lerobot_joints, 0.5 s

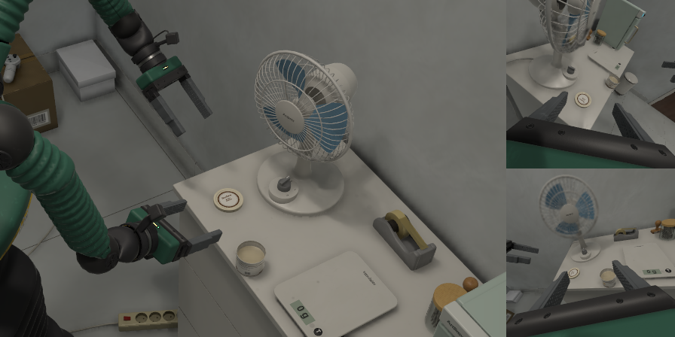R joints -11 37 5 127 134 52 13, 519 91 1036, 52 75 -42, 81 -59 -5, 88. L joints 74 43 19 114 63 48 46, 448 414 996, 68 -44 -58, -43 -89 17, 92. Torso joints 708. Camera 691 -961 2271, -5 70 -71, 99 14 7
{"right_j1.pos": -11.1, "right_j2.pos": 37.2, "right_j3.pos": 5.1, "right_j4.pos": 126.9, "right_j5.pos": 134.1, "right_j6.pos": 51.7, "right_j7.pos": 13.4, "right_grip.pos": 80, "left_j1.pos": 74.1, "left_j2.pos": 43.1, "left_j3.pos": 19.2, "left_j4.pos": 114.5, "left_j5.pos": 62.6, "left_j6.pos": 48.0, "left_j7.pos": 46.3, "left_grip.pos": 84, "t1.pos": 707.6}

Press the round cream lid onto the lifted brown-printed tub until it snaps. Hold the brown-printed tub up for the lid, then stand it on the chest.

{"right_j1.pos": -14.9, "right_j2.pos": 57.0, "right_j3.pos": 4.4, "right_j4.pos": 107.8, "right_j5.pos": 138.8, "right_j6.pos": 48.7, "right_j7.pos": 8.8, "right_grip.pos": 80, "left_j1.pos": 64.6, "left_j2.pos": 51.5, "left_j3.pos": 26.2, "left_j4.pos": 114.2, "left_j5.pos": 76.8, "left_j6.pos": 23.8, "left_j7.pos": 33.4, "left_grip.pos": 84, "t1.pos": 707.6}
